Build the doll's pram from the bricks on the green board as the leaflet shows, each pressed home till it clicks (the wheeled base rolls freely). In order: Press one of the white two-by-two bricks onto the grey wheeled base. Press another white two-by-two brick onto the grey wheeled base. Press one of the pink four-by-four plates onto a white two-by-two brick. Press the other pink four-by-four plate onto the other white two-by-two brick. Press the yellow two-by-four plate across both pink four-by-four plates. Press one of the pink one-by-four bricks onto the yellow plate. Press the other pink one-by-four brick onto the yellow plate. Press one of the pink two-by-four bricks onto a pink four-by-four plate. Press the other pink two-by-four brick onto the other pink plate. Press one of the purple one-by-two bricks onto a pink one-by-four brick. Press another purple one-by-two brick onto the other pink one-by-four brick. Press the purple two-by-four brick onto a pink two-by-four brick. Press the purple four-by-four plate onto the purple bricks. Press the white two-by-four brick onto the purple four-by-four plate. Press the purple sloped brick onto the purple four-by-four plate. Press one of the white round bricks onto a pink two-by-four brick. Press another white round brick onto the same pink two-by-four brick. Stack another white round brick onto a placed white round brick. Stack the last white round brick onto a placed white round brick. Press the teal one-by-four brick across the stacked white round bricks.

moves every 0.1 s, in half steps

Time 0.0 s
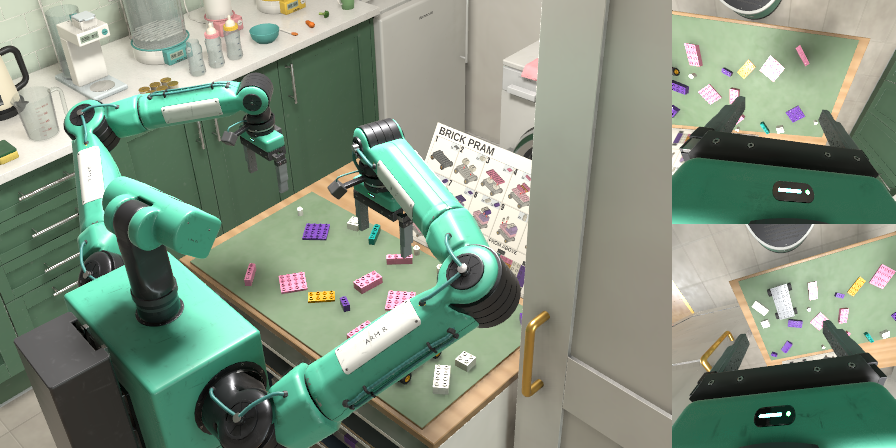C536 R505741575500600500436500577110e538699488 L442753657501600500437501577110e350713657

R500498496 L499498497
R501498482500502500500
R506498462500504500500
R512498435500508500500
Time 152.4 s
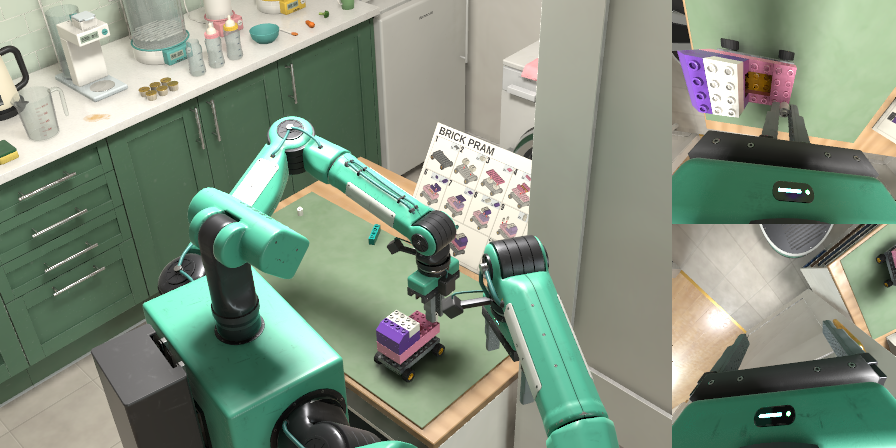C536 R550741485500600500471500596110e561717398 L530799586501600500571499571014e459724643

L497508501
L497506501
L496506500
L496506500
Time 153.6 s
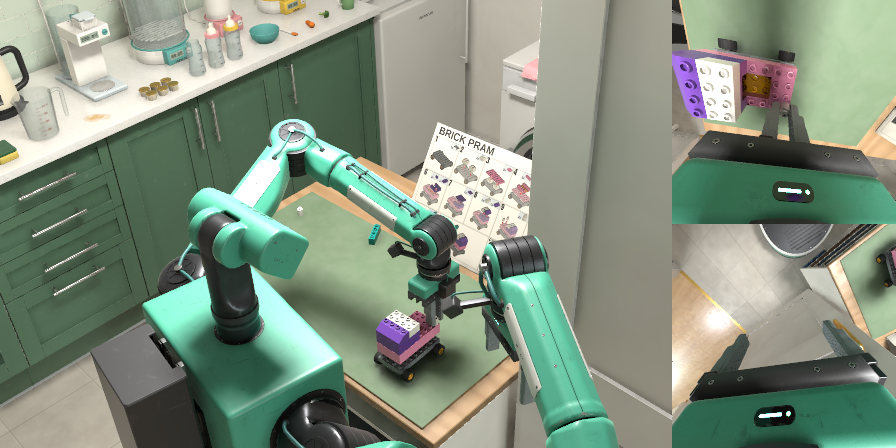C536 R550741485500600500471500596110e561717398 L530802586501600500571500571014e459726643

hold
L497498501
L498498499501500498510
hold
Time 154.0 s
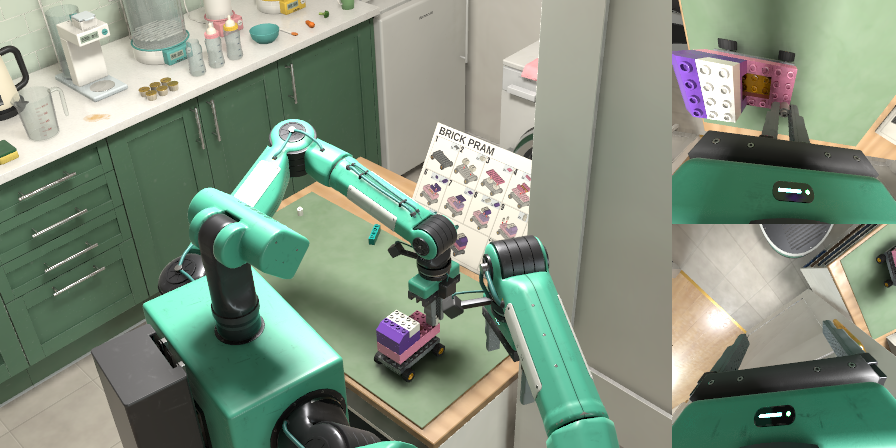C536 R550741485500600500471500596110e561717399 L531802586501600500571499571020e459726643

L496498500500500500500
hold
L497494501
L497476501
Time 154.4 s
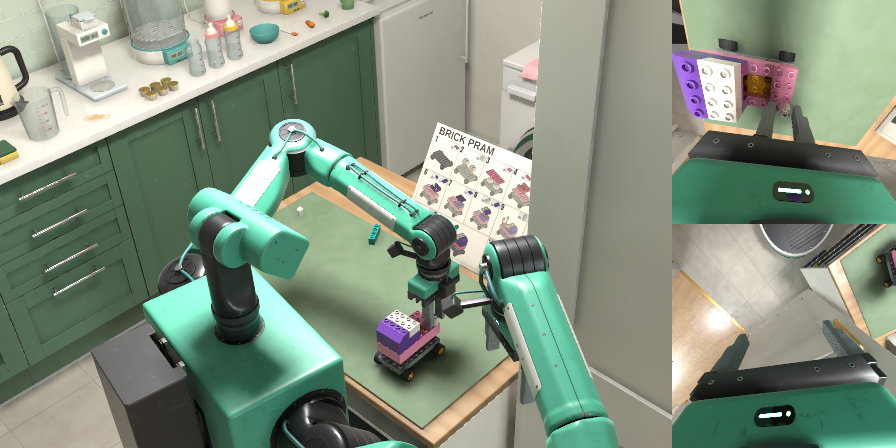C536 R550741485500600500471500596110e561717398 L530802586501600500571499571024e459725643

L500456504
L501446526
L504448553500500500514
L505478584e462500518
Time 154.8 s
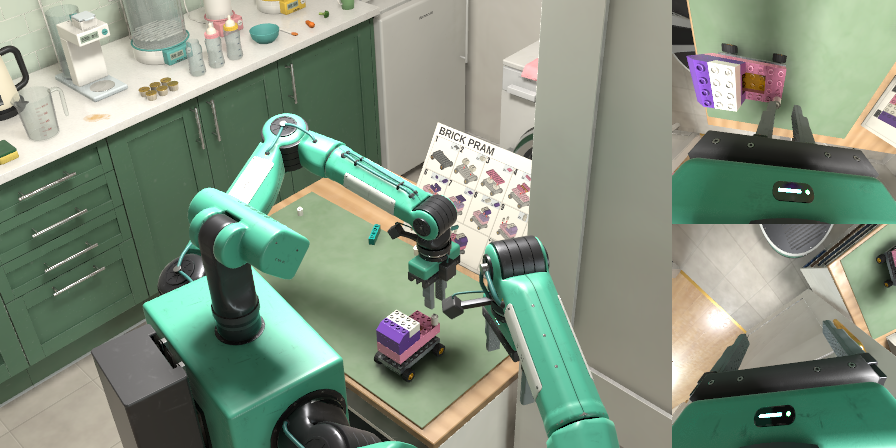C536 R550741485500600500471500596110e561717398 L531791592501600500571499571026e455722644

L510508604e463514520
L512526613e470526520
L513532611e474528517
L512534608
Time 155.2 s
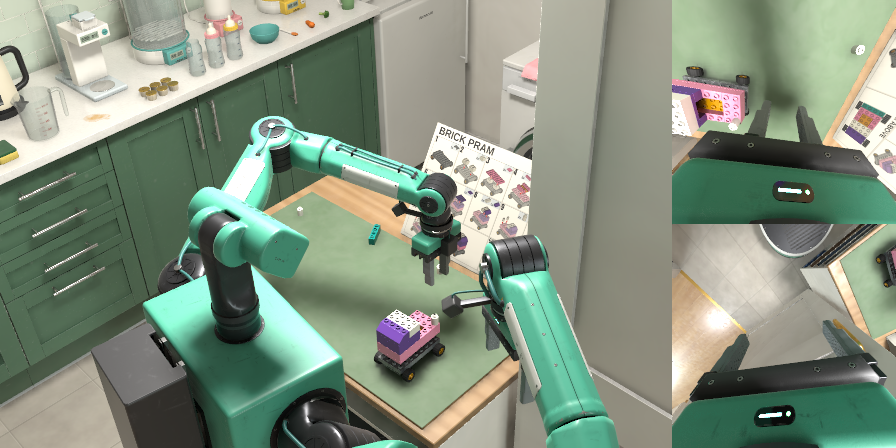C536 R550741485500600500471500596110e561717398 L534796615500600499571500571038e448726648

L510532607
L510532607
L510534607e497524505
L509536597
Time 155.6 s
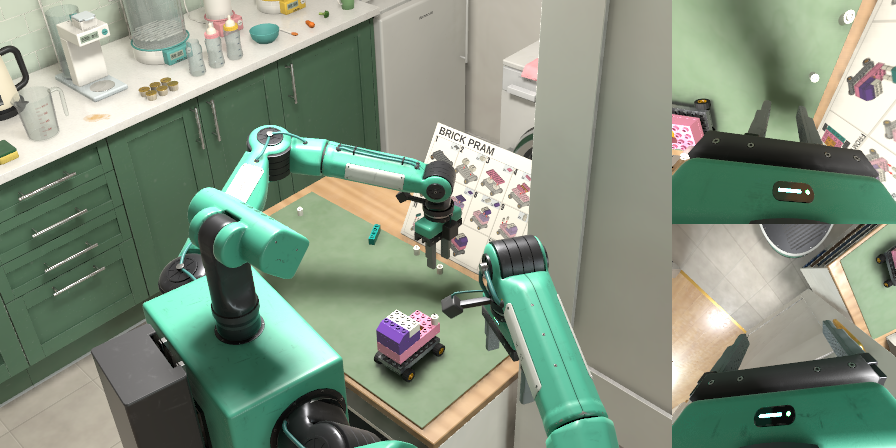C536 R550741485500600500471500596110e561717398 L537803639500600500571500571038e445733650

L509538581501498498500
L505542551
L503542523
L500532504
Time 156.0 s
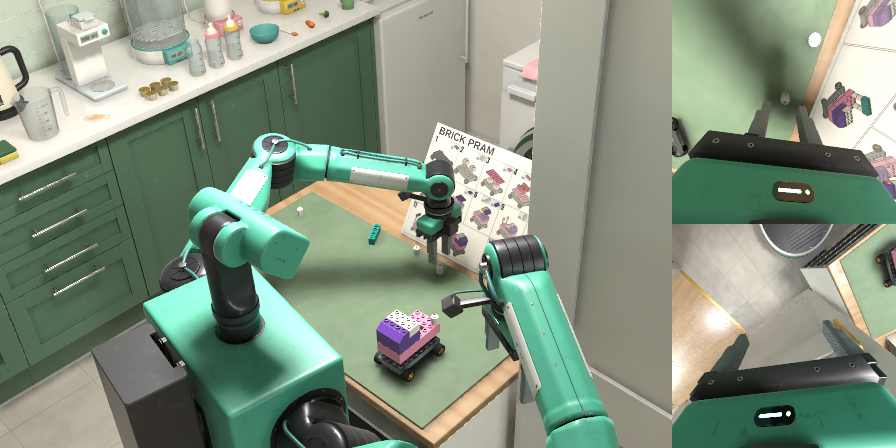C536 R550741485500600500471500596110e561717398 L538812652500600499570500571038e447738651

L500518500
L498506499
hold
hold
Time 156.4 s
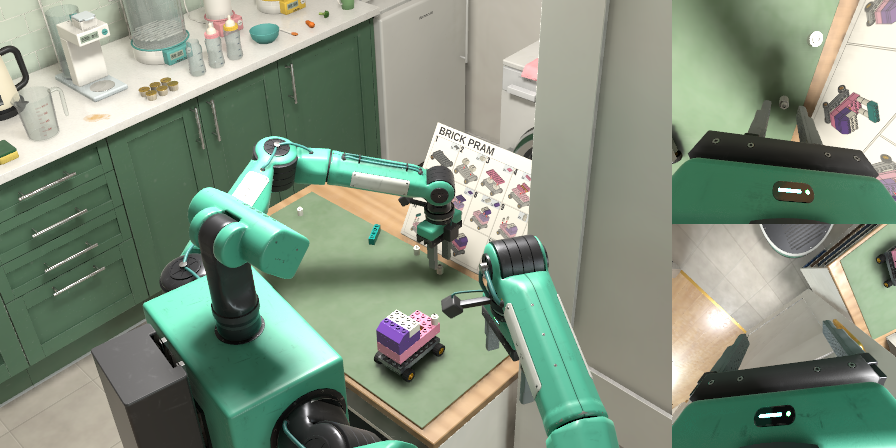C536 R550741485500600500471500596110e561717398 L538815652501600500570500571038e447740651

hold
L498510499500502500500
L500520500
L498522499e508510498
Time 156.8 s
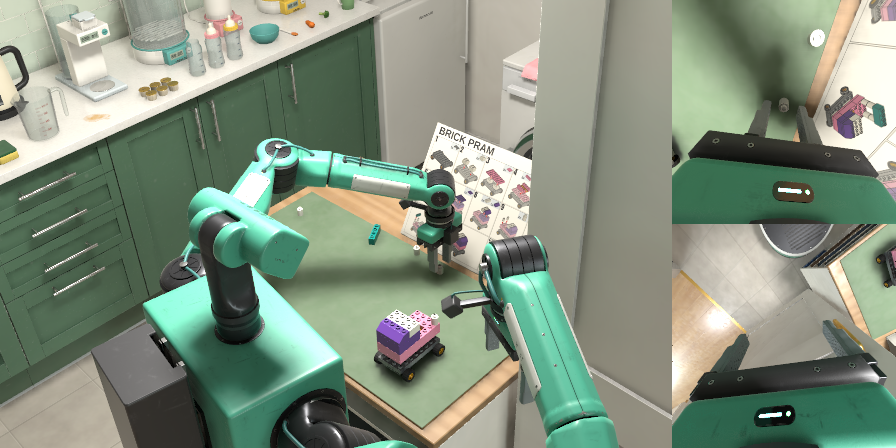C536 R550741485500600500471500596110e561717398 L538818652500600500571500571038e447741651

L498518499e511504497
L498510499
L498506499501500498462
hold
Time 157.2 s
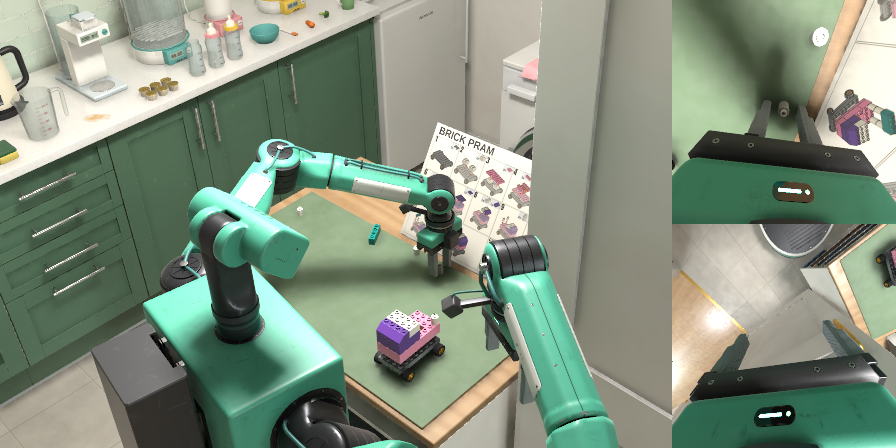C536 R550741485500600500471500596110e561717398 L538821652501600500571499571028e448742651

hold
hold
hold
L498500499
L498502499
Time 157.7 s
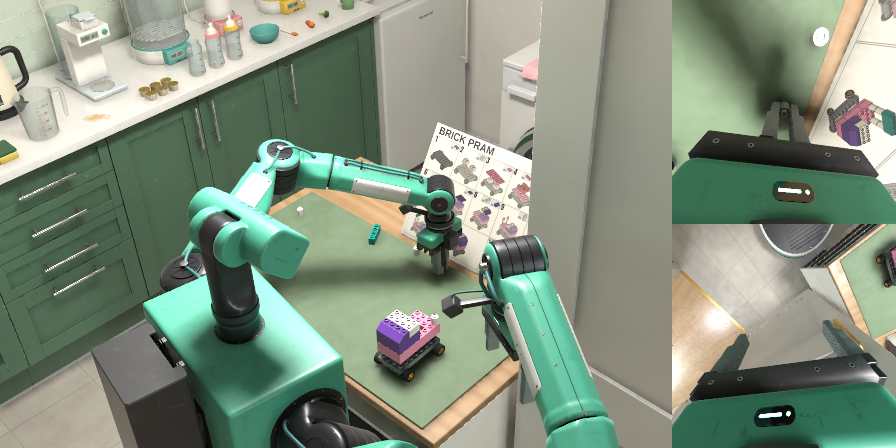C536 R550741485500600500471500596110e561717398 L539821652501600500571499571014e448742651

hold
hold
L496478495
L494456487
L487446463
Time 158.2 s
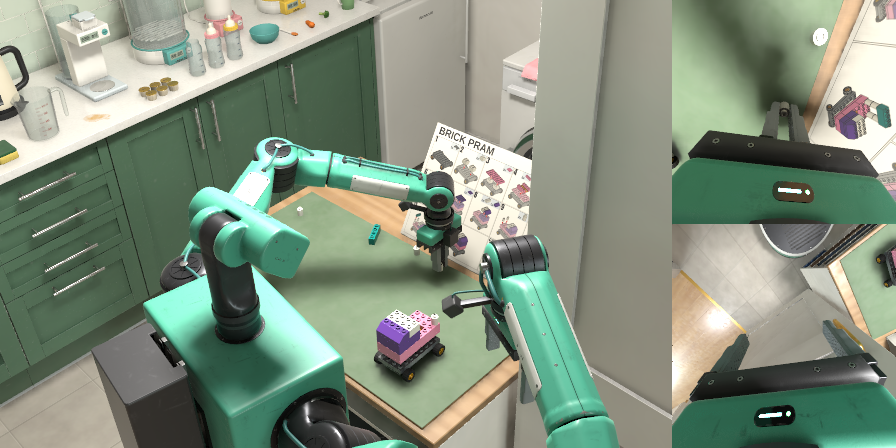C536 R550741486500600500471500596110e561717398 L538817651501600500571499571014e447740651

L479450433497502501500
L473454411e488472500
L469462402499500502500e492468498
L469464397
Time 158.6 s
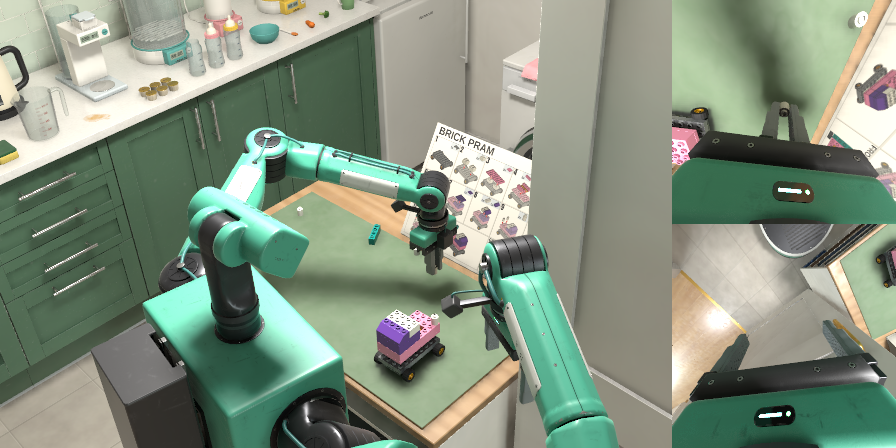C536 R550741485500600500471500596110e561717398 L533807633501600500571499570014e443733651

L468464394
L468462394
L467464396e509472492
L469466404e516472488
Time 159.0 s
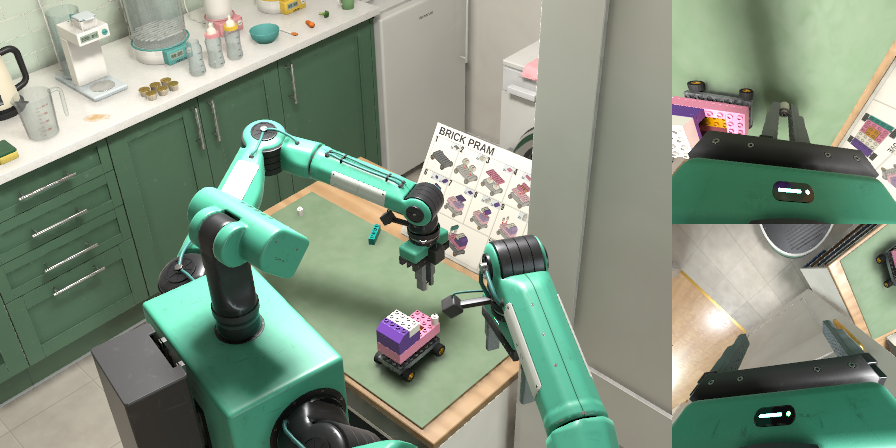C536 R550741485500600500471500596110e561717398 L527800611501600500571499570014e443728650

L472472415e518480489
L480490434e518490492
L485506454
L492514474
